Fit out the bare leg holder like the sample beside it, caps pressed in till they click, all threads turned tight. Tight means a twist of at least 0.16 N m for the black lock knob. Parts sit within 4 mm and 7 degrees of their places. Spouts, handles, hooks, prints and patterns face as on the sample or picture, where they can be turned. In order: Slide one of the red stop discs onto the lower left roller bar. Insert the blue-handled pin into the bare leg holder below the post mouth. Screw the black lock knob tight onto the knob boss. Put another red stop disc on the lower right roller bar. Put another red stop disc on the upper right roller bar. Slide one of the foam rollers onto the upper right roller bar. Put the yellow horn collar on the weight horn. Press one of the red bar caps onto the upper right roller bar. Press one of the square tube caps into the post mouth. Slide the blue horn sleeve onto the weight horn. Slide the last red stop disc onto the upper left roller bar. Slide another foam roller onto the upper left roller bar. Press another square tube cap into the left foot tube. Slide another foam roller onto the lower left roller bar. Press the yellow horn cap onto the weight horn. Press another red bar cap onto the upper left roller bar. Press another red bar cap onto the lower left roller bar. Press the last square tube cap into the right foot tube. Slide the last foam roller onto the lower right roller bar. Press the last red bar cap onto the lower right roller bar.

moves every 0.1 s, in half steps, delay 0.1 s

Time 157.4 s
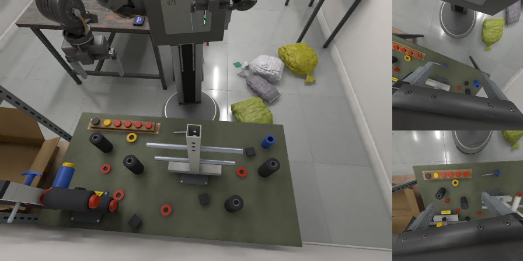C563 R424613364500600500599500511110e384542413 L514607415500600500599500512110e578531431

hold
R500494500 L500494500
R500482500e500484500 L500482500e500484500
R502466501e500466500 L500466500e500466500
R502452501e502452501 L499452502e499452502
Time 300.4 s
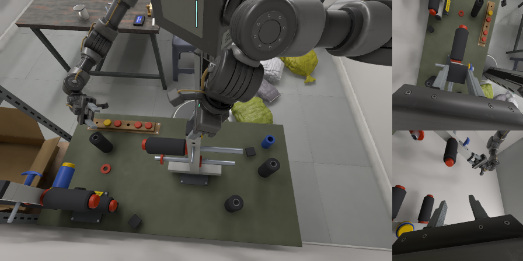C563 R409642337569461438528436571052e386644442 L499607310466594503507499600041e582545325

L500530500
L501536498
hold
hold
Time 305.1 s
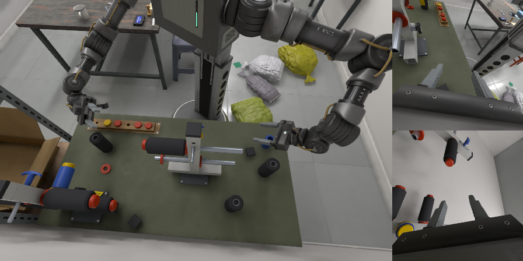C563 R410642337569461438528436571052e386644442 L567670339430557542548495588069e632591361

L524528510501504507500e477454456
L530530512501504507500e473472461
L530530510501504507500e476488464
L532532511503502508500e479500468
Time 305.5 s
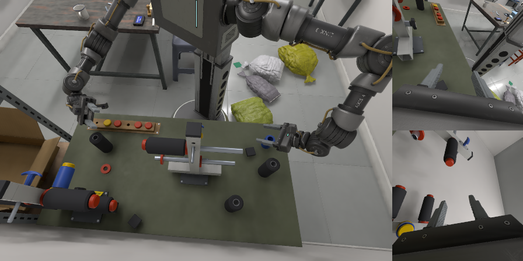C563 R409642337569461438528436571052e386644442 L572676341428553545551496586069e628583353

L532532511503502508500e480506468
L547544512503504510500e475524466
L562556517503506514500
L562552518503506514500
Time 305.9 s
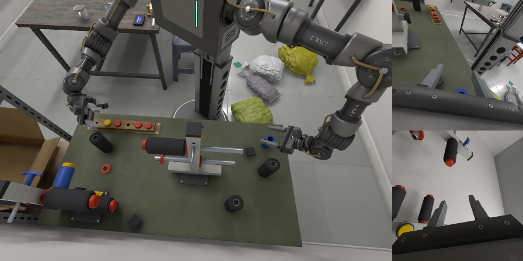C563 R409642337569461438528436571052e386644442 L580684343426547548554498584069e623584346

L545534512503506510500
L523516507
L507504505
L499500502
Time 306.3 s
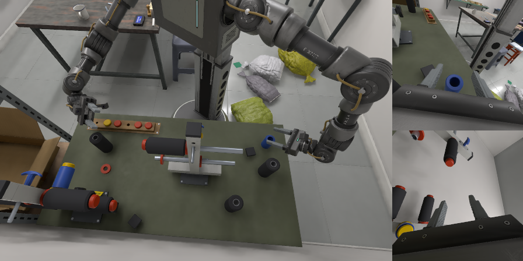C563 R410642337569461438528436571052e386644442 L588690346425542551556500583069e619594342

hold
hold
L501510498
L499522497
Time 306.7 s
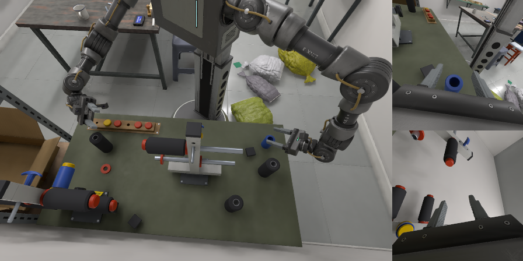C563 R409642337569461438528436571052e386644442 L588690346425542551556500583069e619594342

L498536499
L497544501
L498546504e493568508
L499542502499498502500
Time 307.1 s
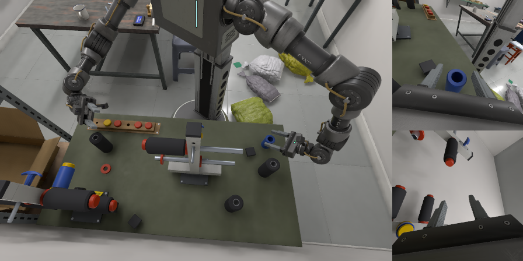C563 R409642337569461438528436571052e386644442 L588698345425542551556500583069e617602341

L499534502
L499522502
hold
L500502500
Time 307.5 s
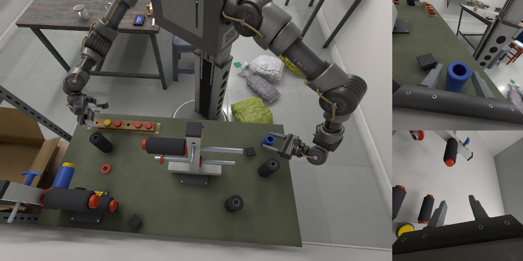C563 R409642337569461438528436571052e386644442 L588704346424541551556500583069e616612343

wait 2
L500500500
L500500500500500500460
L500500500500500500460
L500500500501500498460
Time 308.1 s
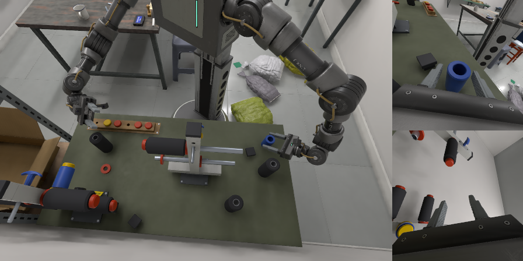C563 R409642337569461438528436571052e386644442 L588704346424542551556501583069e616613343

L500500500500500500460
L500500500500500500460
L499500502500500500490
L497494501500500500490
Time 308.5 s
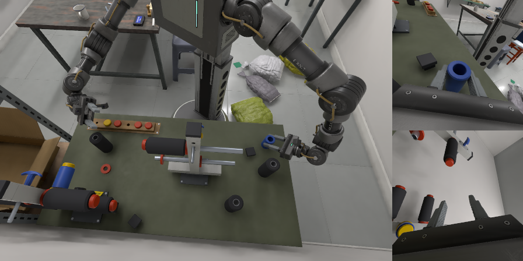C563 R409642337569461438528436571052e386644442 L588704346424542551556500583046e616613343

L497482501500500500490
L491468501507496499500
L479458504516490493500
L461460512529484488500
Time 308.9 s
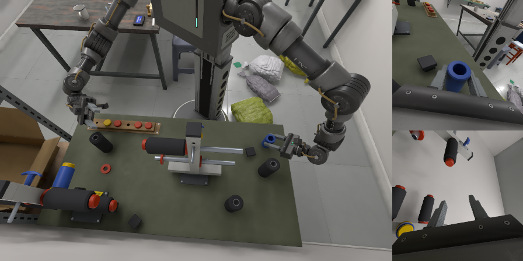C563 R409642337569461438528436571052e386644442 L587701346424541550555499584046e616609342

L443466518543476485500
L433476522552472482500
L430480523557470482500
L427482525559472483500
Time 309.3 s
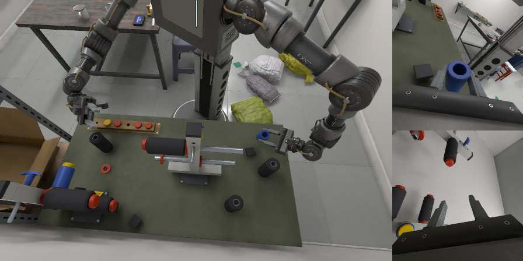C563 R409642337569461438528436571052e386644442 L577694349420535549540471587046e617602340

L429484527561472482500
L429484527561474482500
L430486528561474482500
L432486529561476484500
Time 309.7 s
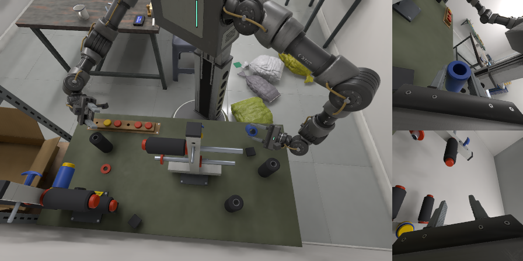C563 R409642337569461438528436571052e386644442 L562691354415526546519433572046e617603341

L435484528562476486500
L437484528564478487500
L439484527565480488500
L440484525565482488500
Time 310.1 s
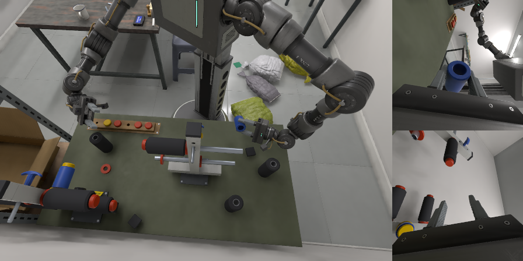C563 R409642337569461438528436571052e386644442 L549688359410516540501407538046e616607341

L443484524565484488500
L445484525567486490500
L445484523568486491500
L448484522568486493500
